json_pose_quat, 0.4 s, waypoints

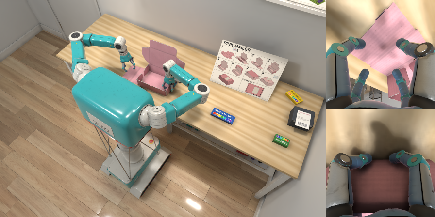R 435 -90 12, 0 0 -100, -78 63 0, 41, tips 0 -28 122, 28 0 122, 0 26 120, -27 0 120. L 392 244 68, 1 -15 -99, 99 11 -1, 69, tips 0 42 124, 41 0 123, 0 -41 123, -41 0 123. Base. Camera -380 -684 1322, 41 34 -84, 58 -82 -5
{"right": {"position": [0.435, -0.090, 0.012], "rotation": [0.001, 0.431, -0.902, -0.002], "gripper": 0.041, "thumb": [0.000, -0.028, 0.122], "index": [0.028, 0.000, 0.122], "middle": [0.000, 0.026, 0.120], "ring": [-0.027, 0.000, 0.120]}, "left": {"position": [0.392, 0.244, 0.068], "rotation": [0.054, 0.665, 0.743, -0.052], "gripper": 0.069, "thumb": [0.000, 0.042, 0.124], "index": [0.041, 0.000, 0.123], "middle": [0.000, -0.041, 0.123], "ring": [-0.041, 0.000, 0.123]}, "base": [0.000, 0.000, 0.000]}

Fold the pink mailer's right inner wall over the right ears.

{"right": {"position": [0.435, -0.089, 0.008], "rotation": [0.003, 0.431, -0.902, 0.000], "gripper": 0.055, "thumb": [0.000, -0.031, 0.122], "index": [0.031, -0.002, 0.122], "middle": [0.001, 0.036, 0.123], "ring": [-0.039, -0.001, 0.122]}, "left": {"position": [0.395, 0.245, 0.023], "rotation": [0.055, 0.665, 0.743, -0.052], "gripper": 0.075, "thumb": [0.000, 0.044, 0.124], "index": [0.044, 0.000, 0.123], "middle": [0.000, -0.044, 0.123], "ring": [-0.044, 0.000, 0.123]}}
